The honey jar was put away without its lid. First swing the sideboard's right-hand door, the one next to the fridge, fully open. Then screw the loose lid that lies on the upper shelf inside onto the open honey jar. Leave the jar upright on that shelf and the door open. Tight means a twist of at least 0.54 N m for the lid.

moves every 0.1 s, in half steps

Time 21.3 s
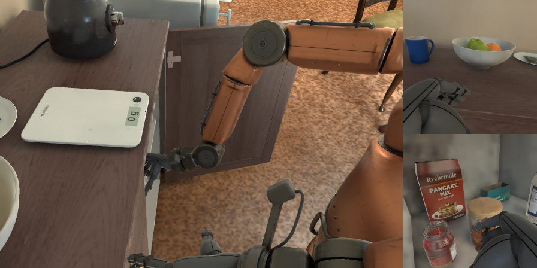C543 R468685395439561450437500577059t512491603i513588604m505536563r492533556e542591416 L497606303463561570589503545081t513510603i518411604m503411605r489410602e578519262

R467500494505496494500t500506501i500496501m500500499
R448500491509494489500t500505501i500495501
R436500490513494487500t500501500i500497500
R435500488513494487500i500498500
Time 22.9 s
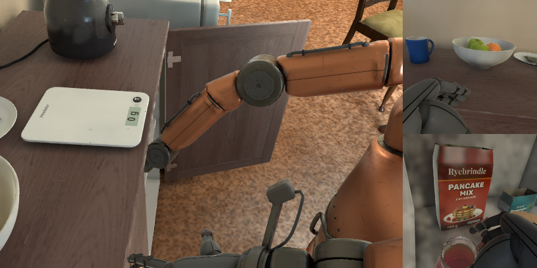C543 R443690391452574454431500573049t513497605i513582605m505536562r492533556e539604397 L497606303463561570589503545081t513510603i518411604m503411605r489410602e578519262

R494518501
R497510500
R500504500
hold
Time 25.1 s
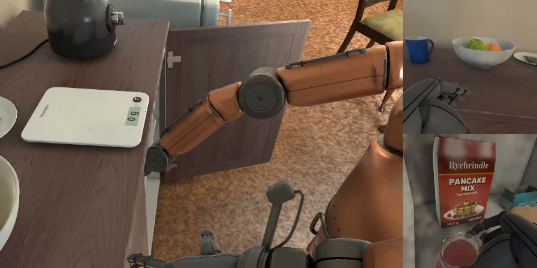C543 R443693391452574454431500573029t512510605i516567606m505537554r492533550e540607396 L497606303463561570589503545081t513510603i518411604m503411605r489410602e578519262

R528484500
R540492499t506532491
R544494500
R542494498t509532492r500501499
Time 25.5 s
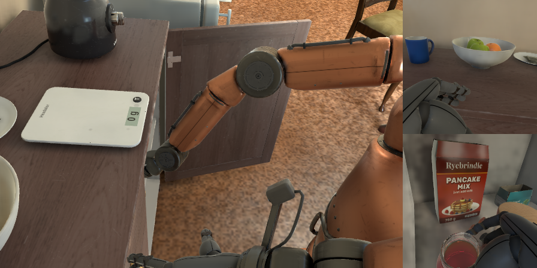C543 R451691391451574454431500573030t510510604i517567606m505538553r492534548e538598401 L497606303463561570590503545081t513510603i518411604m503411605r489410602e578519262

R535496498
R527498499
R514496501
Rt507533491i500468490r500501499
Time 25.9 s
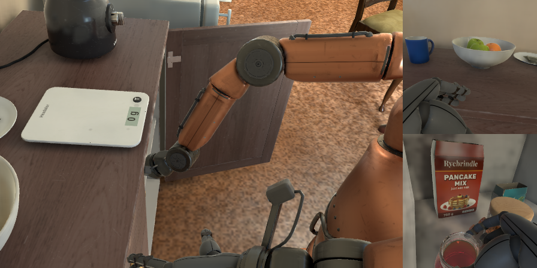C543 R457691391451574454431500573030t512510605i516567606m505538553r492535547e538594404 L497606303463561570590503545081t513510603i518411604m503411605r489410602e578519262

hold
hold
R502502501
R502506501
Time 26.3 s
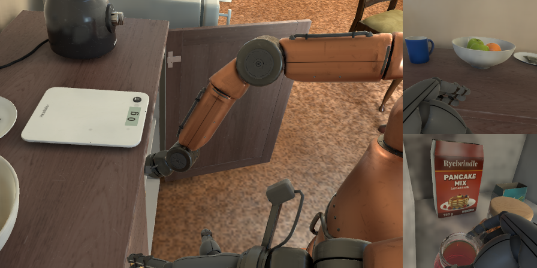C543 R457691391451574454431500573030t516510605i513567605m505538553r492536546e538595404 L497606303463561570590503545081t513510603i518411604m503411605r489410602e578519262

R501506498
R500504500
R500502500
hold
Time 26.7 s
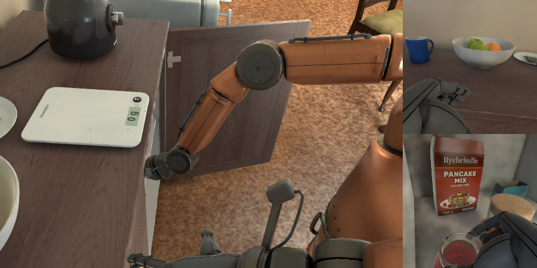C543 R457693391451574454431500573030t516510605i513567605m505538553r492536546e538597404 L497606303463561570589503545081t513510603i518411604m503411605r489410602e578519262

Rt502533492
hold
R500500500t501525495i502476494
Rt500509499i500492499
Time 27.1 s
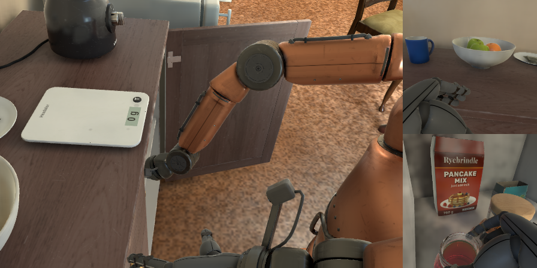C543 R456693391451574454431500573030t516509605i513567605m505538553r492536546e538597404 L497606303463561570589503545081t513510603i518411604m503411605r489410602e578519262

Rt500499500i500501500
Rt500497500i500503500
Rt501495500i501505500
R502498501t499485499i500516500m500499504r500499504
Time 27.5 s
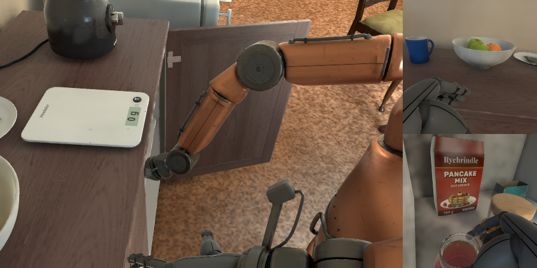C543 R457693391451574454431500573036t516506605i513570605m505538553r492536546e538597404 L497606303463561570589503545081t513510603i518411604m503411605r489410602e578519262

Rt498486499i500513500m500499506r500497505
Rt497492499i499507499m500499507r500498506
Rt498500500m500500505r500499505
Rm500500504r500500504
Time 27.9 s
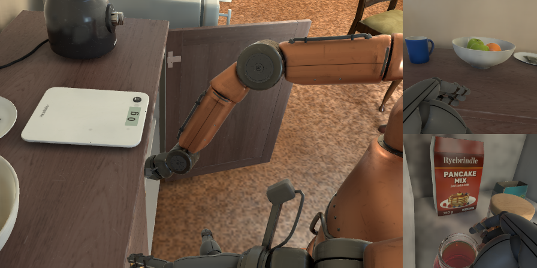C543 R457693391451574454431500573052t513494604i513581605m505536560r492534552e538597404 L497606303463561570590503545081t513510603i518411604m503411605r489410602e578519262

Rt500502500
Rt500502500
Rr500500501
R500498500t499499500i500502500
R503484500
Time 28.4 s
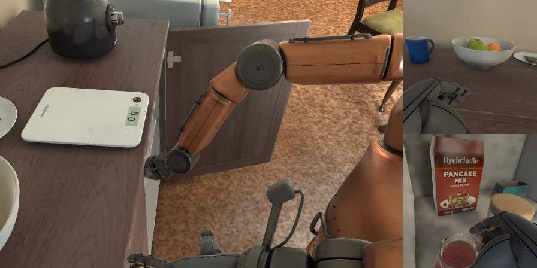C543 R457693391451574454431500573050t513496604i513583605m505536562r492534555e538597404 L497606303463561570589503545081t513510603i518411604m503411605r489410602e578519262

R507470501500502500500
R532470508500510500500
R561484516501520498500
R571510527503528497500
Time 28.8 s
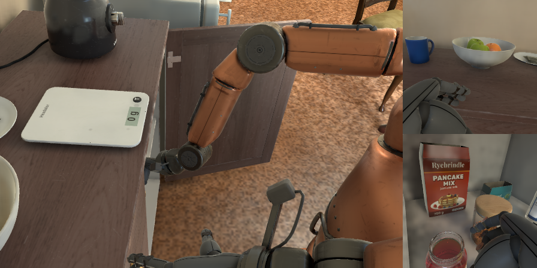C543 R465688394447575460439500579052t512495604i513584605m505536562r492534555e537588406 L497606303463561570590503545081t513510603i518411604m503411605r489410602e578519262

R563532533503530497500
R547540531503524497500
R528534523503516497500
R513520513501510498500
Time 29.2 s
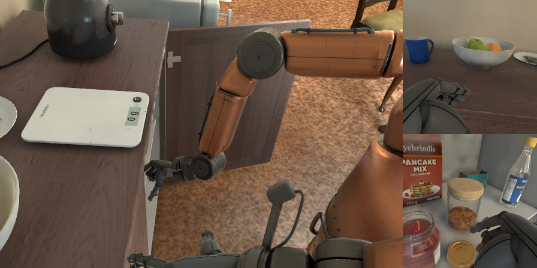C543 R474696400443577470453500588052t512495604i513584605m505536562r492534555e538591406 L497606303463561570590503545081t513510603i518411604m503411605r489410602e578519262

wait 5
R498498499
hold
hold
hold
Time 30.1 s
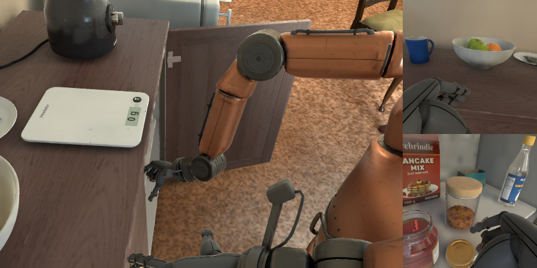C543 R474696400443577470453500589052t512495604i513584605m505536562r492534555e538592406 L497606303463561570589503545081t513510603i518411604m503411605r489410602e578519262

R491514508
R481530518
R474542523500498500500
R473546524
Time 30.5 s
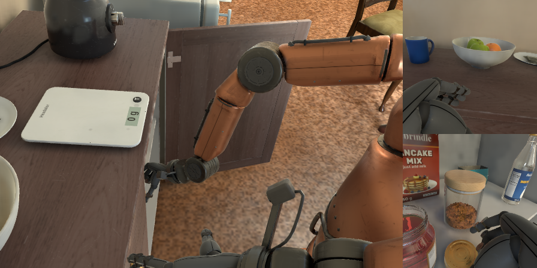C543 R469703403443577469453500588052t512495604i513584605m505536562r492534555e539599405 L497606303463561570589503545081t513510603i518411604m503411605r489410602e578519262

R478548521
R485544516
R490534510
R495524506
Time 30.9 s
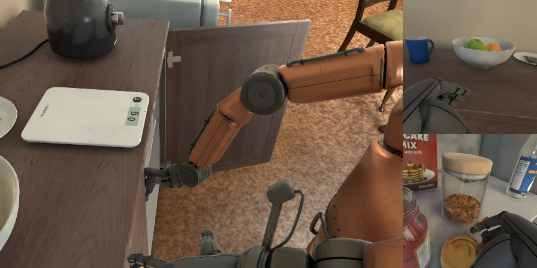C543 R466712406443577469453500588052t512495604i513584605m505536562r492534555e543611403 L497606303463561570589503545081t513510603i518411604m503411605r489410602e578519262

R497514503
hold
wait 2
Rt500513500i500486500
hold
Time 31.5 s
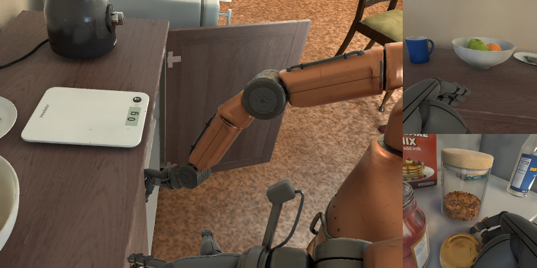C543 R466713407443577470453500588049t512497604i512581605m505536562r492534555e544614402 L497606303463561570589503545081t513510603i518411604m503411605r489410602e578519262

Rt500513500i500487500
Rt500507500i500492500
Rt500503500i500495500
Rt501508500i501491500m500500498r500500498
Rt501512500i501488500m500500497
Rr500500497
Rt500513499i501487499m500500497
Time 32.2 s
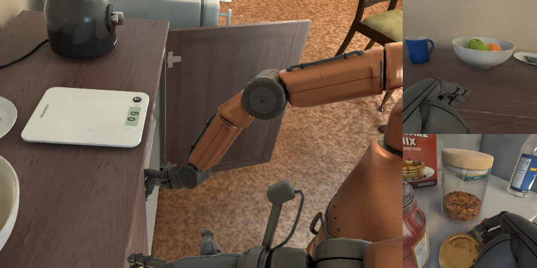C543 R466713407443577470453500588036t513505604i512571605m505536559r492534553e544614402 L497606303463561570589503545081t513510603i518411604m503411605r489410602e578519262

Rr500500498
Rm500500497r500500498
hold
Rt501513500i501488499m500500497r500500498
R504488501
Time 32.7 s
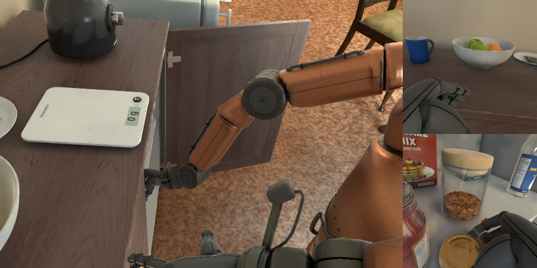C543 R466713407443577470453500588036t512505604i513571605m505536555r492534550e544614402 L497606303463561570589503545081t513510603i518411604m503411605r489410602e578519262

R508468499m501500498r500500498
R518446491500492500500
R529428477500480500500m500501498r500501498
R532424464500470500500
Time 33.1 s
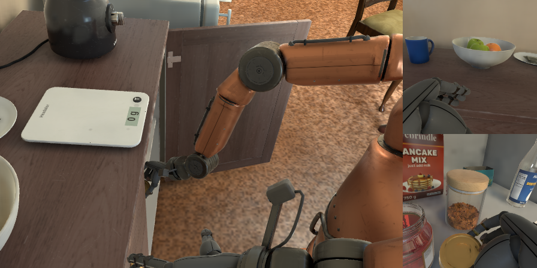C543 R471700403446577465444500583036t512505604i513571605m506537553r492534548e540600407 L497606303463561570590503545081t513510603i518411604m503411605r489410602e578519262

R528430456500464500500
R519442454500462500500
R511454455498462499500r500501499
R505466463498468499500
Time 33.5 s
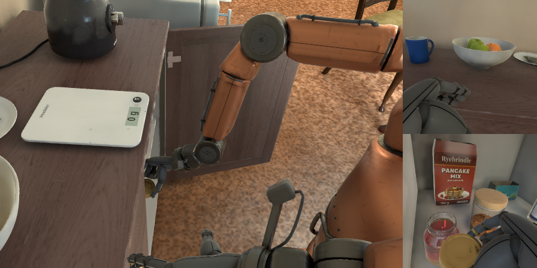C543 R475689393458577451424500565036t512505604i513571605m505537553r492535547e540585412 L497606303463561570590503545081t513510603i518411604m503411605r489410602e578519262

R503474474500476500500e501474506
R503484484499486502500e498486499
Re500494500
R501498498
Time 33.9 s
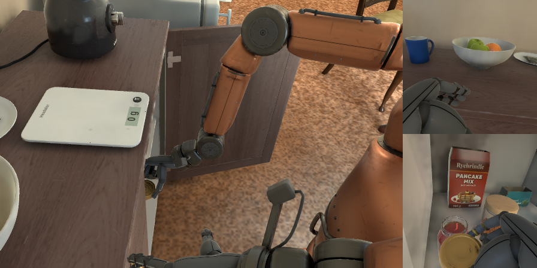C543 R475686390462576448419500558036t512505604i513571605m505537553r492536547e540582413 L497606303463561570590503545081t513510603i518411604m503411605r489410602e578519262

hold
hold
R478498498505494504500
R458500497507488508500
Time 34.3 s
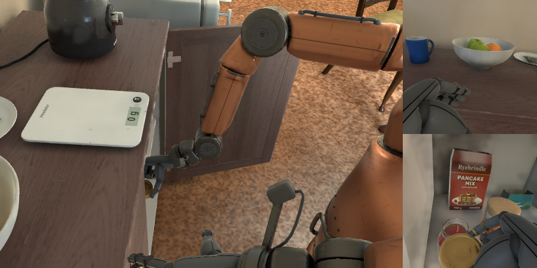C543 R472686390462577448417497556036t512505604i513571605m505537553r492536547e539582413 L497606303463561570589503545081t513510603i518411604m503411605r489410602e578519262

R445500494508484512500
R440498495510484513500
R444502499509488515500
R456508503506494512500
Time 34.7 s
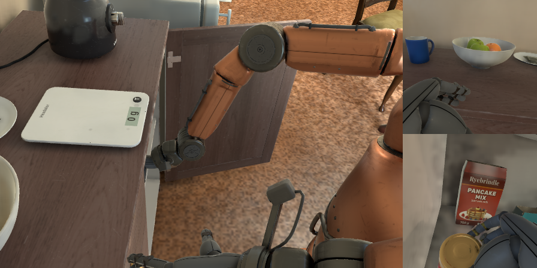C543 R460686389460576449413486546036t512505604i513571605m505537553r492536547e539590410 L497606303463561570589503545081t513510603i518411604m503411605r489410602e578519262

R472512506502498507500
R487512503
R493508502
R490504502
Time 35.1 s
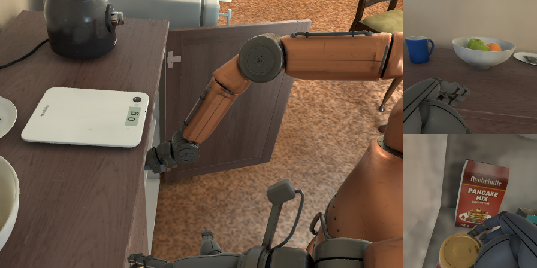C543 R457689390459576449413484546036t512505604i513571605m505537553r492536547e540596409 L497606303463561570589503545081t513510603i518411604m503411605r489410602e578519262

R487502503500502497500
R490502502499500492500
R493502502497500485500
R496506502495500481500
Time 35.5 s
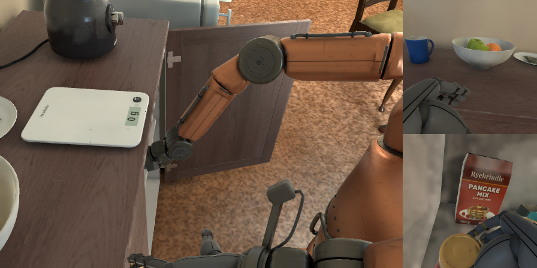C543 R455689390465578448412492546036t512505604i513571605m505537553r492536547e540596409 L497606303463561570589503545081t513510603i518411604m503411605r489410602e578519262

R497508500494500479500
R499508502495500481500
R500504500497500487500
R503502500
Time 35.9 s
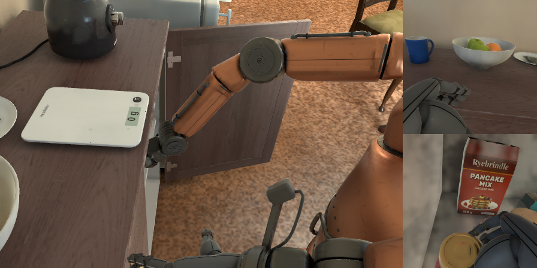C543 R455691390474580445412503547036t513506605i513570605m505537553r492536547e541598410 L497606303463561570589503545081t513510603i518411604m503411605r489410602e578519262

hold
hold
R500500500
hold
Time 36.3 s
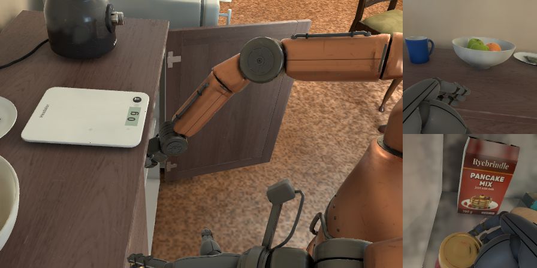C543 R455691390474580445412503546036t513505605i513571605m505537553r492536547e541598410 L497606303463561570589503545081t513510603i518411604m503411605r489410602e578519262

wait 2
Rt500506500i500495500
Rt500499500i500501500
Rt500498500i500503500
Rt500496500i500504500
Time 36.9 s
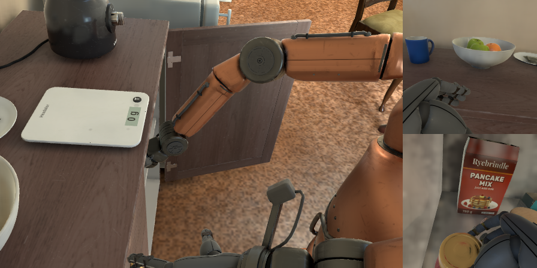C543 R455691390474580445412503546039t513503605i513572605m505537553r492536547e541598410 L497606303463561570590503545081t513510603i518411604m503411605r489410602e578519262

Rt500490500i500512500m500499503r500499502
Rt500490500i500510500m500499506r500499504
Rt500495500m500499507r500499504
Ri500501500r500499505
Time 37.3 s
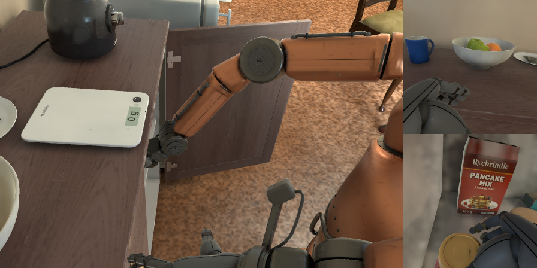C543 R455691390474580445412503546053t513494604i513583605m505536558r492535550e541598410 L497606303463561570589503545081t513510603i518411604m503411605r489410602e578519262

Rt500502500m500500504r500499505
hold
hold
Rm500501501
Rt500499500i500501500
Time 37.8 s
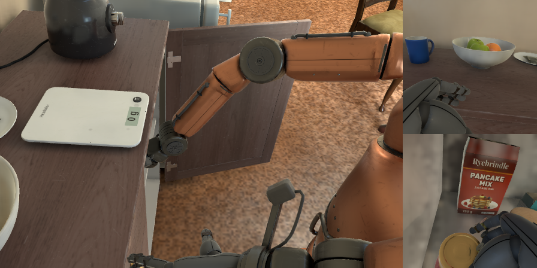C543 R455691390474580445412503546051t513496605i513583605m505536562r492534555e541598410 L497606303463561570589503545081t513510603i518411604m503411605r489410602e578519262

R502490501t500494499i500506499
R503478503
R518476512495504503500
R542486531491512508500
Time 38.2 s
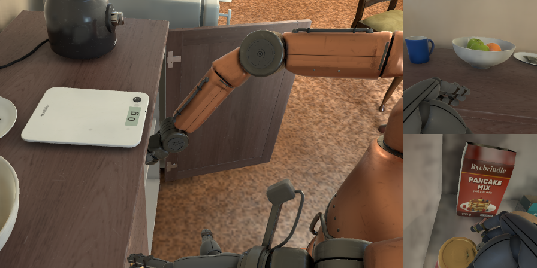C543 R457688391473579445412503547059t513490603i513587605m505537562r492534555e540593412 L497606303463561570589503545081t513510603i518411604m503411605r489410602e578519262

R559500545488518511500
R563512549486520514500
R551526539482524516500
R529538521481524518500
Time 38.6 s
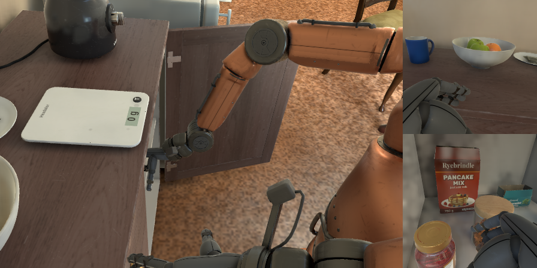C543 R469690401457569442420500560059t513490603i513587605m505537562r492534555e545593420 L497606303463561570590503545081t513510603i518411604m503411605r489410602e578519262

R514546509482524516500e518570497
R509546508485524516500
R508538506487520513500
R507528503490514510500
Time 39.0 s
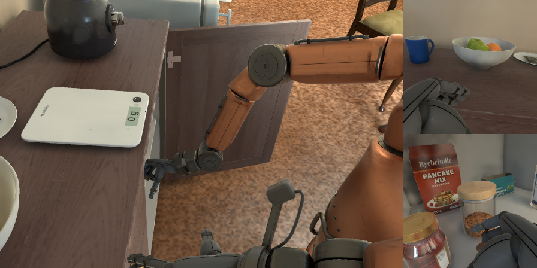C543 R471699402440556443431500573059t513490603i513587605m505537562r492534555e549607419 L497606303463561570589503545081t513510603i518411604m503411605r489410602e578519262

R504514501495508506500
hold
R500500500
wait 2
Rm500500501
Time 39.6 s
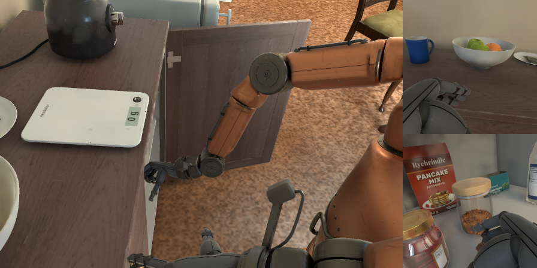C543 R471701403436553444434500575059t513490603i513587605m505537562r492534555e550611419 L497606303463561570589503545081t513510603i518411604m503411605r489410602e578519262

Ri502502500m500501512r500499505
Ri504502500m499511530r499500522
Ri504502500m498537540r498522543
Ri503501500m499546531r497553542
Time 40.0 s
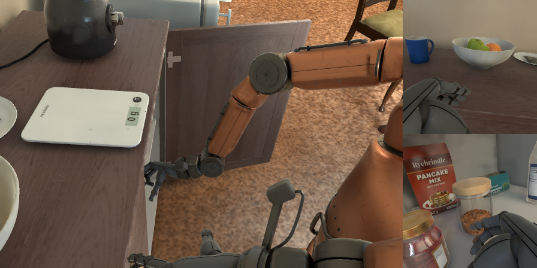C543 R471701403436553444434500575069t513490603i516589604m504555598r491539587e550611419 L497606303463561570589503545081t513510603i518411604m503411605r489410602e578519262

Rm499542515r498556526
Rm500524502r500535506
Rm500511500r500515498
Rr500506499
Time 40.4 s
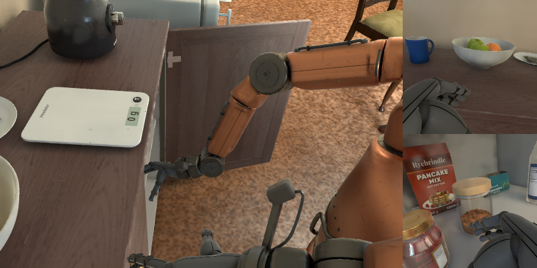C543 R471701403436553444434500575081t513490603i517589604m503588605r490587603e550611419 L497606303463561570589503545081t513510603i518411604m503411605r489410602e578519262

R492506494
R481516482
R467524471
R458526463
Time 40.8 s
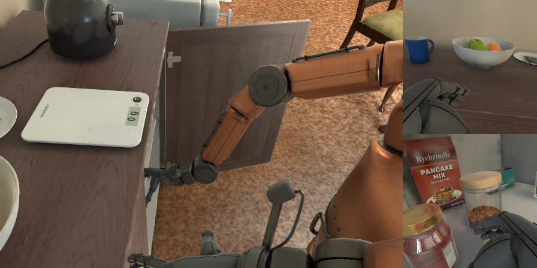C543 R466705398437553444434500575081t513490603i517589604m503589605r489590602e550615414 L497606303463561570589503545081t513510603i518411604m503411605r489410602e578519262

R457520460
R461510463
R467504471
R475502477
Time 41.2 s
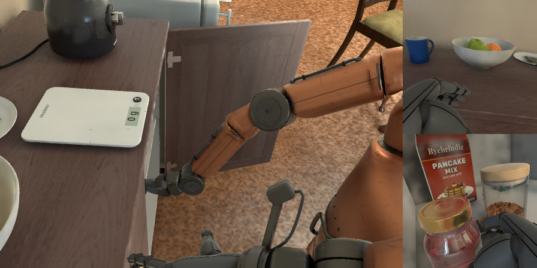C543 R458707391437553444434500575081t513490603i517589604m503589605r489590602e550624402 L497606303463561570589503545081t513510603i518411604m503411605r489410602e578519262

R484500487
hold
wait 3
Rt500504501i500495501m500495500r500495500
hold
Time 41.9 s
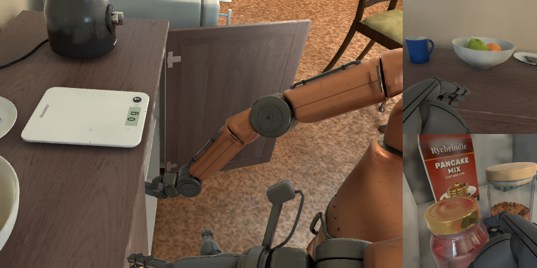C543 R456707390436553444434500575081t513490604i517588605m503589605r489589602e551625399 L497606303463561570589503545081t513510603i518411604m503411605r489410602e578519262

Rt500508501i500494501
Ri500495500m500495500r500496500
Rt500505500i500495500m500495500r500496500
Rt500504500i500496500r500496500
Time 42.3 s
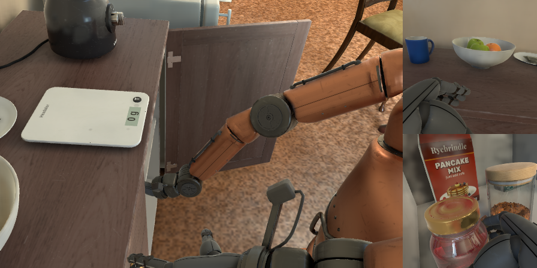C543 R456707390436553444434500575069t513499605i517579605m503581605r489583602e551625399 L497606303463561570589503545081t513510603i518411604m503411605r489410602e578519262

Rt500504500i501495500m500495500r500496500
Rt500505500i501495500m500495500r500496500
Rt500505500i500501500m500495500r500496500
Rt500501500i500499500m499500500r500494500
Rt501519500i500489501m500496500r500494500
